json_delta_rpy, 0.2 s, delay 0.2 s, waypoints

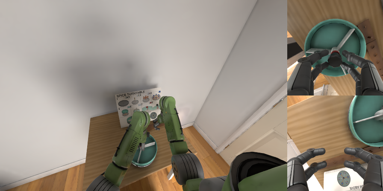R 500 -240 119, 0 0 -100, 17 99 0, 42, tips 19 -29 130, 18 29 131, -18 29 131, -18 -29 131. L 420 -68 112, 0 0 -100, 92 -38 0, 33, tips 19 25 146, 18 -24 147, -18 -25 146, -18 25 146. Base. Camera 118 -19 751, 77 -16 -61, -20 -98 0

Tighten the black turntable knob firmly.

{"right": {"position": {"x": 0.0, "y": -0.5, "z": -0.4}, "rotation": {"roll": -0.5, "pitch": 0.0, "yaw": 0.0}, "grip": 0.34, "thumb": {"thumb_x": 0.0, "thumb_y": 0.1, "thumb_z": 0.0}, "index": {"index_x": 0.0, "index_y": -0.2, "index_z": 0.3}, "middle": {"middle_x": 0.0, "middle_y": 0.1, "middle_z": -0.1}, "ring": {"ring_x": 0.0, "ring_y": 0.5, "ring_z": -0.1}}, "left": {"position": {"x": 0.5, "y": -0.5, "z": 0.3}, "rotation": {"roll": 0.0, "pitch": 0.0, "yaw": 49.7}, "thumb": {"thumb_x": 0.2, "thumb_y": 0.3, "thumb_z": 0.2}, "index": {"index_x": 0.0, "index_y": -1.3, "index_z": -0.1}, "middle": {"middle_x": 0.0, "middle_y": -0.2, "middle_z": 0.1}, "ring": {"ring_x": 0.0, "ring_y": -0.1, "ring_z": 0.1}}, "base": {"forward": 0.0, "left": -0.1, "turn_left": 0.0}}
